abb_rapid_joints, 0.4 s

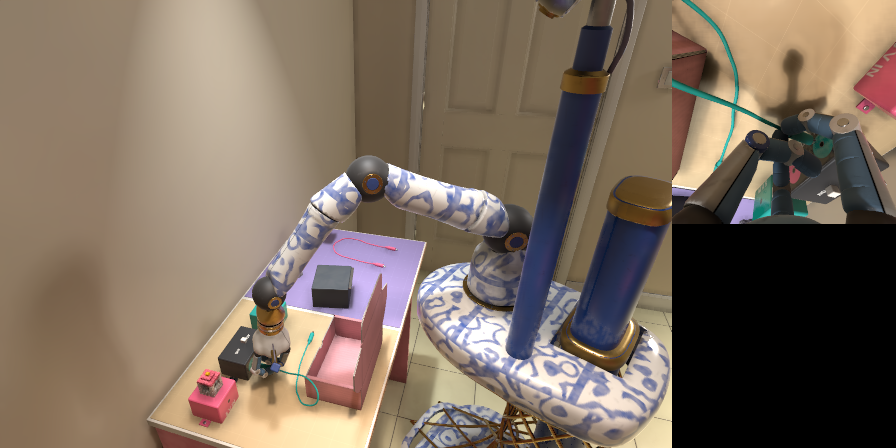R joints -43 60 15 83 -26 36 44, 407 437 34, 8 4 -100, 89 44 9, 14, tips 0 28 102, 9 0 131, -8 0 131. Torso joints 574. Base. Camera -244 846 892, 61 -61 -51, -73 -69 -4
MoveAbsJ [-43.2,59.9,14.6,82.6,-25.8,36.0,44.4], vmax, fine, tool0;
g_MoveTo 13.8;
Set_thumb [0.0,28.2,101.8];
Set_index [8.7,0.5,131.3];
Set_middle [-7.7,-0.1,131.3];
Set_torso [573.9];
Set_base [0.0,0.0,0.0];

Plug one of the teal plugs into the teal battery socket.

MoveAbsJ [-42.4,61.8,15.0,79.4,-25.7,37.5,42.6], vmax, fine, tool0;
g_MoveTo 0.0;
Set_thumb [0.0,28.6,102.4];
Set_index [-3.7,-1.1,123.2];
Set_middle [5.0,-1.0,122.9];
Set_base [-0.1,-0.2,0.0];
